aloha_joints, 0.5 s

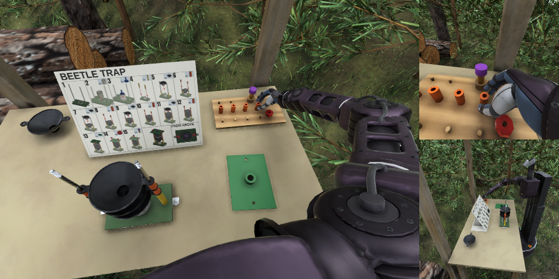R joints 51 62 -85 56 143 -13 -12, 557 -431 41, 28 49 -83, 86 -50 0, 28, tips 13 19 105, 20 59 105, 5 59 105, -8 34 55, -18 33 50. Torso joints 663. Base. Camera 116 -30 631, 51 -20 -84, -37 -93 0
[0.893, 1.076, -1.476, 0.979, 2.495, -0.221, -0.203, 0.35, 0.013, 0.019, 0.105, 0.020, 0.059, 0.105, 0.005, 0.059, 0.105, -0.008, 0.034, 0.055, -0.018, 0.033, 0.050, 0.663, 0.000, 0.000, 0.000]

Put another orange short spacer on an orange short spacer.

[0.850, 1.046, -1.412, 0.950, 2.435, -0.225, -0.178, 0.15, 0.012, 0.028, 0.105, 0.020, 0.052, 0.105, 0.005, 0.050, 0.105, -0.008, 0.034, 0.055, -0.018, 0.033, 0.050, 0.664, 0.000, 0.000, 0.000]
